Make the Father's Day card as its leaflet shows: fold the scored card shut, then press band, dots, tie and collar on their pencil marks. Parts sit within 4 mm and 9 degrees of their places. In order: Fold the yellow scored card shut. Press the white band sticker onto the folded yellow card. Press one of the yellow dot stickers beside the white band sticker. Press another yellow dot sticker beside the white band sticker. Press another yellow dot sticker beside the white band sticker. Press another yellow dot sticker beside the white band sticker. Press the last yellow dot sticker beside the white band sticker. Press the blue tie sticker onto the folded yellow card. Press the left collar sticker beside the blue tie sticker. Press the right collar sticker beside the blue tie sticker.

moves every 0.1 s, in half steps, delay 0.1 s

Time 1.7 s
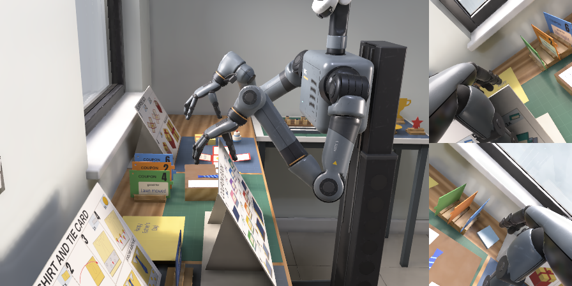C519 R495615665500600500400500494096t517487622i529606624m506607625r482607621e553615736 L505627586500600500600500506096t517513622i529394623m506393625r482393621e589640564

hold
R500496500 L500494500
R500482500e500482500 L500482500e500482500
R500466500e500464500 L500466500e502464500
R502454500e498456500 L502454500e498456500
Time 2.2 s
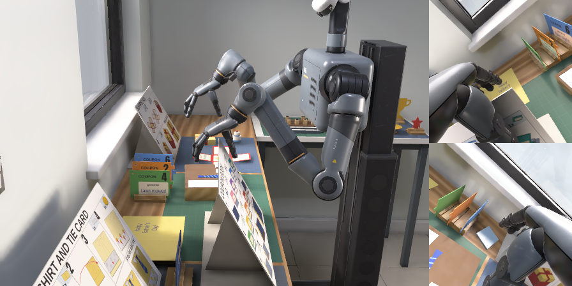C519 R494612665500600500400500494096t517487622i529606624m506607625r482607621e553614736 L505624586500600500600500506096t517513622i529394623m506393625r482393621e589639564

R502450500e496458497 L502450500e492458501
R500452500e496458497 L500454500e496458501
R498458500e500458500 L498460500e500458500
R500458500e500458500 L500458500e500458500
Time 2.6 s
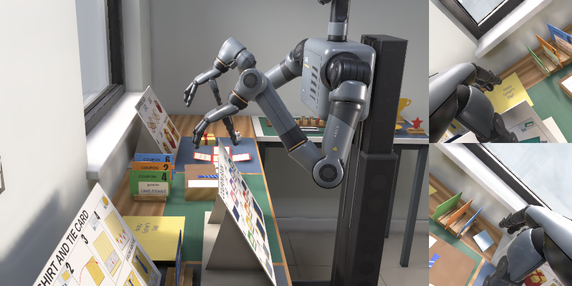C519 R495602665500600500400500494096t517487622i529606624m506607625r482607621e552604736 L505613586500600500600500506096t517513622i529394623m506393625r482393621e588629564

R500464500e502460502 L502462500e504460499
R500476500e508466503 L500476500e512466500
hold
L500500500
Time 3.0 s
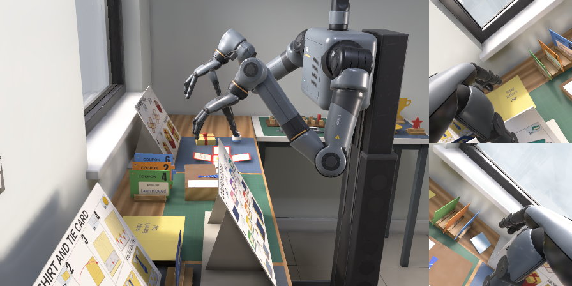C519 R495595665500600500400500494096t517487622i529606623m506607625r482607621e553595736 L505607586500600500600500507096t517513622i529394623m506393625r482393621e589621564

hold
hold
hold
L500482538
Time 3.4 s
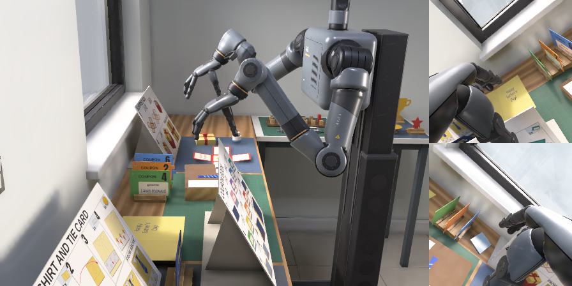C519 R494595665500600500400500494096t517487622i529606623m506607625r482607621e553595736 L505607586500600500600500506096t517513622i529394623m506393625r482393621e590620564

L494472576500502500500
L475500583500510500500
L458538574502520498500
L461560569505524497500
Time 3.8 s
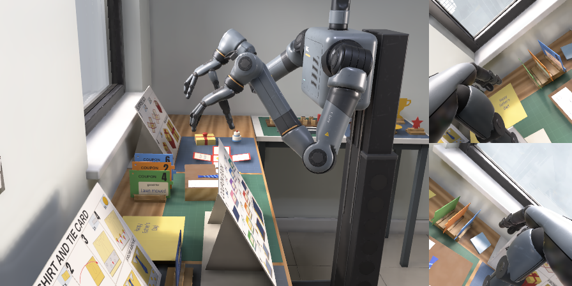C519 R495595665500600499400500494096t517487622i529606623m506607625r482607621e553595736 L501606601500600500600500501096t517513622i529394623m506393625r482393621e582619568

L475568569505526495500
L491572569503526494500
L503574569501526494500
L518576568499524494500
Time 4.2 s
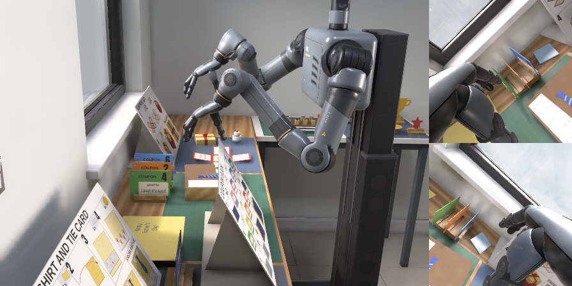C519 R495595664500600500400500494096t517487622i529606623m506607625r482607621e553595736 L497623618506600501598495479096t517513622i529394623m506393625r482393621e582620571

L530574565497522491500
L541570561497520493500
L548568558497518493500
L556564555497514493500
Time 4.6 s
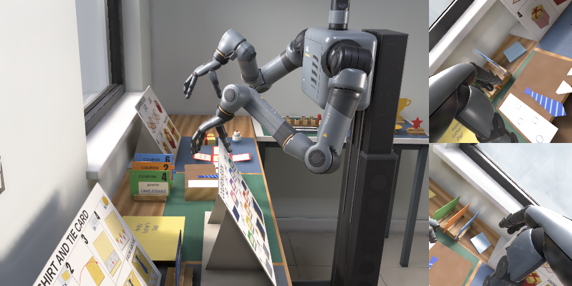C519 R494595665500600500400500494096t517487622i529606623m506607625r482607621e553595736 L504637630510599497593489466096t517513622i529394623m506393625r482393621e586622572

L562560554497512495500
L569556553496510497500
L573552550496506499500
L575548548
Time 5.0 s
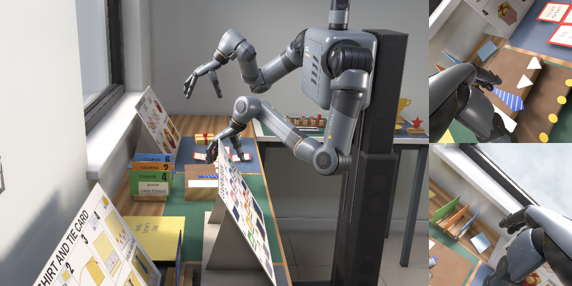C519 R495595665500600500400500494096t517487622i529606623m506607625r482607621e553595736 L518650642513599493590485459096t517513622i529394623m506393625r482393621e593623574

L579544549498498502500
L581538549497494504500
L583534550499492506500
L585528550501488508500e551500512
